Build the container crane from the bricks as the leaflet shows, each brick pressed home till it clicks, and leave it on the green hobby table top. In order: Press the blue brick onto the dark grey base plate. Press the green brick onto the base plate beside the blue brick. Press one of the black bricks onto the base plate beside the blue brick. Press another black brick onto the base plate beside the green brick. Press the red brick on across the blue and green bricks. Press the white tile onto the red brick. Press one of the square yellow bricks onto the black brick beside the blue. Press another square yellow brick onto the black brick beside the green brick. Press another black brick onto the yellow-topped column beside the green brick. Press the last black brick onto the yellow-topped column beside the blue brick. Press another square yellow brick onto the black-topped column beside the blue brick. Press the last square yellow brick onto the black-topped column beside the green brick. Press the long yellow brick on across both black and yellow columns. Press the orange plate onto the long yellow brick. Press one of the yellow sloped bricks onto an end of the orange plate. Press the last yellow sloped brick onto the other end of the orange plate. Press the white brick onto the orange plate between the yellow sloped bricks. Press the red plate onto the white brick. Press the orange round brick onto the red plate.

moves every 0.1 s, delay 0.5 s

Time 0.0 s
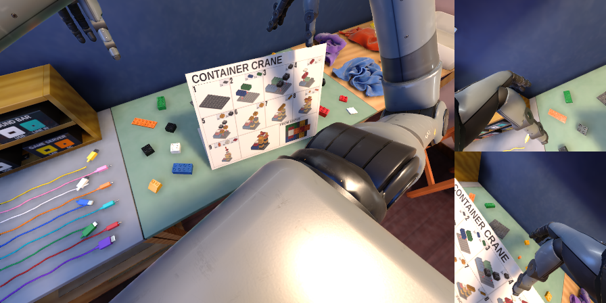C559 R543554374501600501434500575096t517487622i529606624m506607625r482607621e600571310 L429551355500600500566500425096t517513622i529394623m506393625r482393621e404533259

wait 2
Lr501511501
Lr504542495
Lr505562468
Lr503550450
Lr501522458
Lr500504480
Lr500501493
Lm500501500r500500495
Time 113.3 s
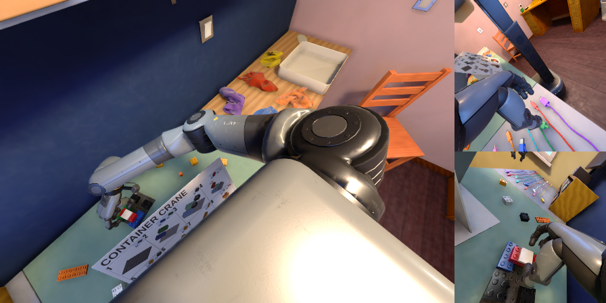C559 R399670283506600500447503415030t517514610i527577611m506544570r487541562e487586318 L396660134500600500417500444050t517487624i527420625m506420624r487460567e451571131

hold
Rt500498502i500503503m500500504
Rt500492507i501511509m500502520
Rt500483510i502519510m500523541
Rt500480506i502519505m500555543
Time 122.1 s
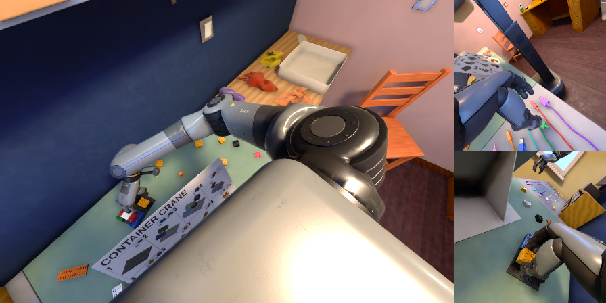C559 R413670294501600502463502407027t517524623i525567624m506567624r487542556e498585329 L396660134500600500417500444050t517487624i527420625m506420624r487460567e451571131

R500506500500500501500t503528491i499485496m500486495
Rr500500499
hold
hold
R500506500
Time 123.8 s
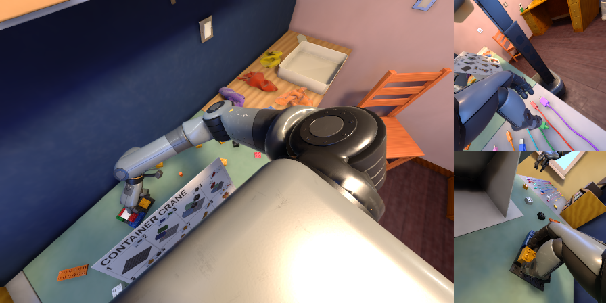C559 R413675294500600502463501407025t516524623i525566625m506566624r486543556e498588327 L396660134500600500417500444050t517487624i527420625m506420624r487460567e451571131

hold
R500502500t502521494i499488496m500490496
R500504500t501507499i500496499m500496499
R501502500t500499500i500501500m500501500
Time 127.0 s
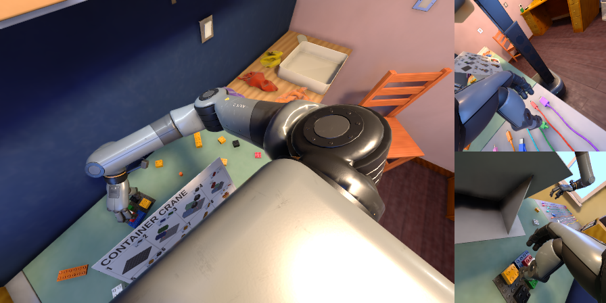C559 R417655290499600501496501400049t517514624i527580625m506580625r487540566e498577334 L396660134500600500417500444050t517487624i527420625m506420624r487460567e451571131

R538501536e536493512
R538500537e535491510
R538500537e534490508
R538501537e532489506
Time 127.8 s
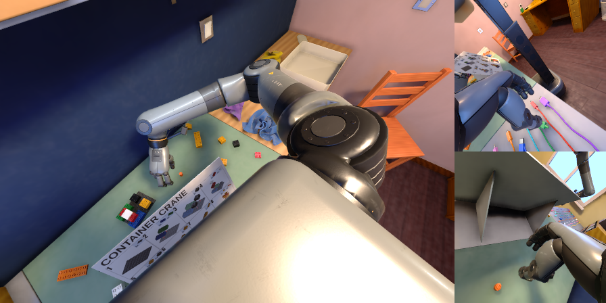C559 R449651321499600501497501400049t517514624i527580625m506580625r487540566e530570348 L396660134500600500417500444050t517487624i527420625m506420624r487460567e451571131

R535508534e518494499
R527515526
R518521518
R509523508501500499500
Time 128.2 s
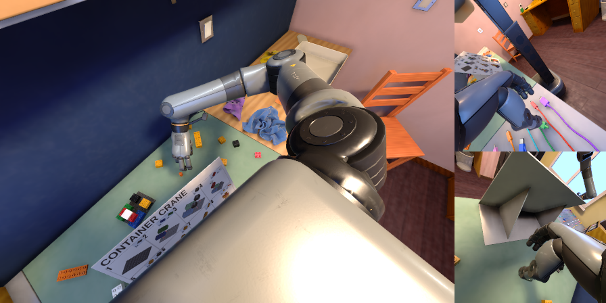C559 R465651336499600501497501400049t517514624i527580625m506580625r487540566e543566349 L396660134500600500417500444050t517487624i527420625m506420624r487460567e451571131

R502519502
R500511500
R500504500
R500500500
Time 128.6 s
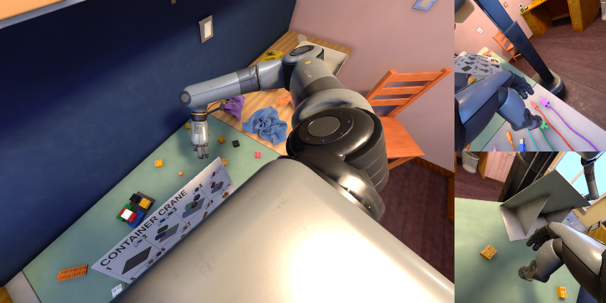C559 R478656349500600500497500400049t517514624i527580625m506580625r487540566e548566348 L396660134500600500417500444050t517487624i527420625m506420624r487460567e451571130

hold
hold
hold
L499501502
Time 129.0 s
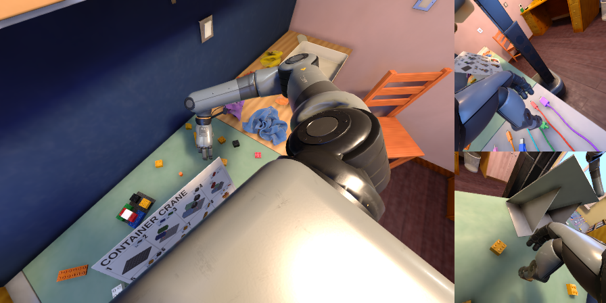C559 R480662350500600501497501400049t517514624i527580625m506580625r487540566e547569347 L396660134500600500417500444050t517487624i527420625m506420624r487460567e451571130

L495503509
L488506522498500501500e490503502
L481509539497500501500e484504504
L475511556497499502500e478509507
L471510572497498503500e472513511
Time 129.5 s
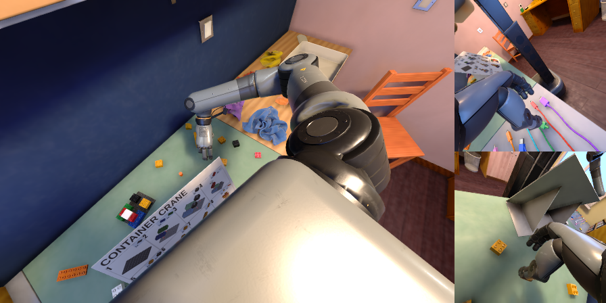C559 R480662350500600501497501400049t517514624i527580625m506580625r487540566e547569347 L396660134500600500417500444050t517487624i527420625m506420624r487460567e451571131

L472507586497498504500e468511513
L475502597498497505500e463509516
L481496605499495506500e461507519
L491488609500494506500e460503521
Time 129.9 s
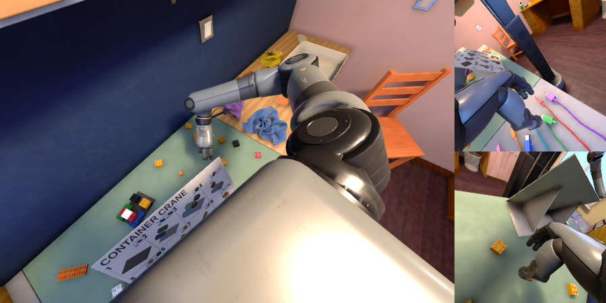C559 R480662350500600501497501400049t517514624i527580625m506580625r487540566e547569348 L390663147499600497417497444050t517487624i527420625m506420624r487460567e444574133

L501481608502493505500e460498522
L512475603504491504500e462495523
R500500500 L522471593505490502500e465491523
L530469581506490500500e468487522
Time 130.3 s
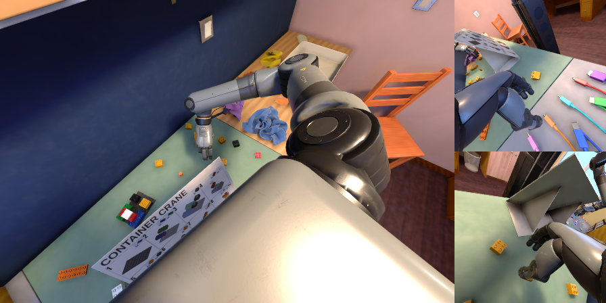C559 R480662350500600501497501400049t517514624i527580625m506580625r487540566e547569347 L379665184493599492420489441050t517487624i527420625m506420624r487460567e428578140

L535469568506491498500e472485520
L537471555505491496500e476484519
L536473544505491495500e481483515
L533477533504492494500e485484512
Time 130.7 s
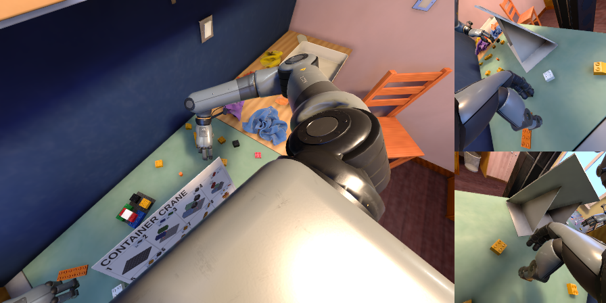C559 R480662350500600501497501400049t517514624i527580625m506580625r487540566e547569347 L381656229487599492429485431050t517487624i527420625m506420624r487460567e411576150

L529482523503494494500e488485509
L522486515502496495500e492489506
L514491509502497497500e496493503
L507496504e498495501
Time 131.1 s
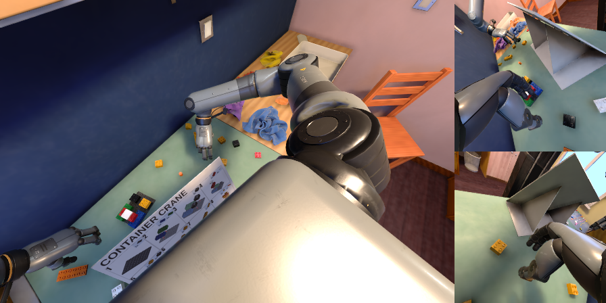C559 R480662350500600501497501400049t517514624i527580625m506580625r487540566e547569347 L395644257491600497439492422050t517487624i527420625m506420624r487460567e400569158

L502499501
L500499500500500499500
hold
L500500500
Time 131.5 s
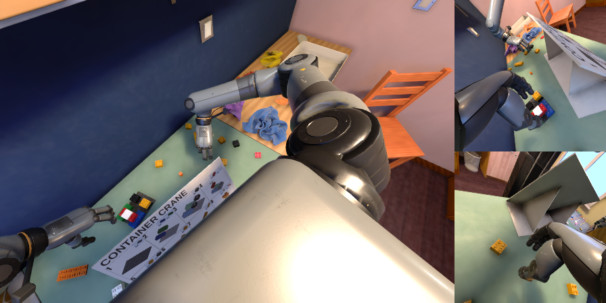C559 R480662350500600501497501400049t517514624i527580625m506580625r487540566e547569347 L407636266498600500445499417050t517487624i527420625m506420624r487460567e396564162

hold
L497502503500498500500
L491506509500494499500
L484511516500489498500
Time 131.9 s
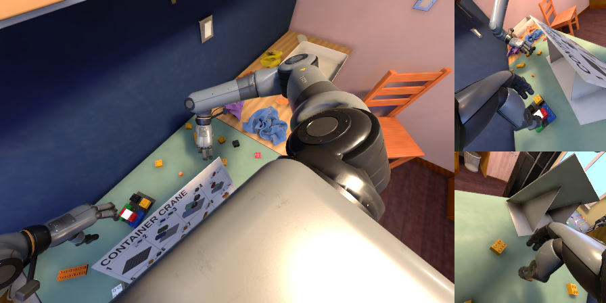C559 R480662350500600501497501400049t517514624i527580625m506580625r487540566e547569347 L408636267499600500446500416050t517487624i527420625m506420624r487460567e396564162

L480516523499485497500
L479521530499482497500e498531522
L480526537498480496500e497533529
L484530543497479495500e498535537
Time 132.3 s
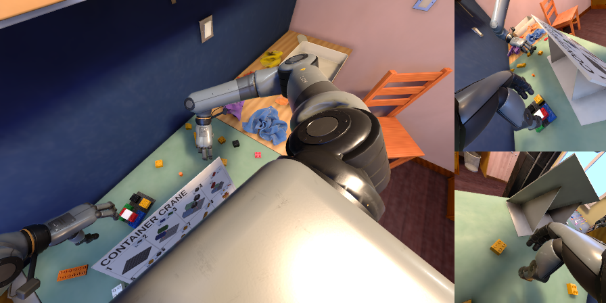C559 R480662350500600501497501400049t517514624i527580625m506580625r487540566e547569347 L406637268500600500449500414050t517487624i527420625m506420624r487460567e396566163

L491533549497479496500e501536544
L499534554497480497500e503534550
L508532559497482499500e505530556
L516528561497484501500e508525560
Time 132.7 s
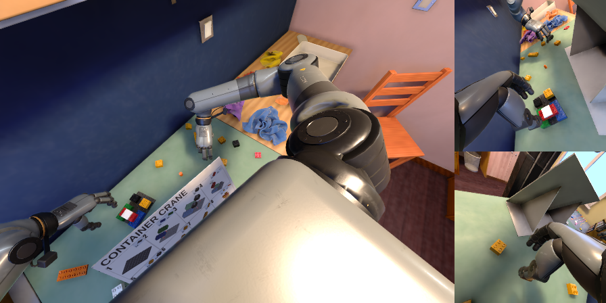C559 R480662350500600501497501400049t517514624i527580625m506580625r487540566e547569347 L398646281506600499473500404050t517487624i527420625m506420624r487460567e395579172

L522523561499487503500e512519560
L526517559500489504500e514513558
L528511555501491506500e515507554
L528505548502494507500e516503547
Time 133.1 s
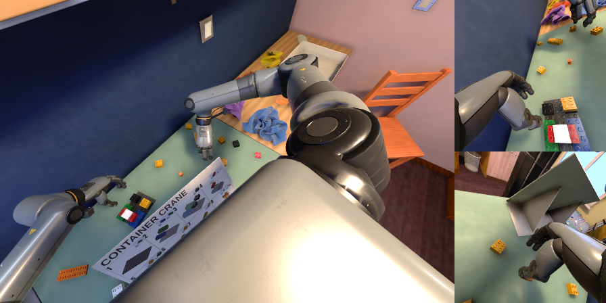C559 R480662350500600501497501400049t517514624i527580625m506580625r487540566e547569347 L397660303512599496502495400050t517487624i527420625m506420624r487460567e396593194

L525501540503496507500e515501538
L520499532504497506500e513500529
L514498522503498504500e509499520
L508498512502499502500e505499510
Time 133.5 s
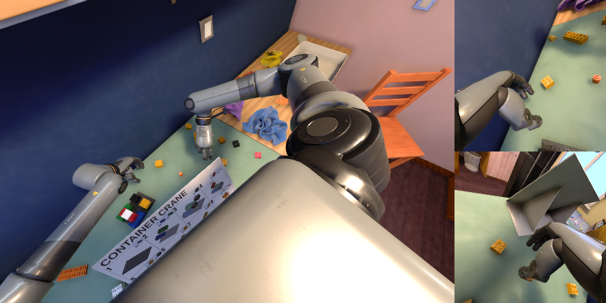C559 R480662350500600501497501400049t517514624i527580625m506580625r487540566e547569347 L407668328508600495519494402050t517487624i527420625m506420624r487460567e401599219

Le502500503
hold
hold
hold
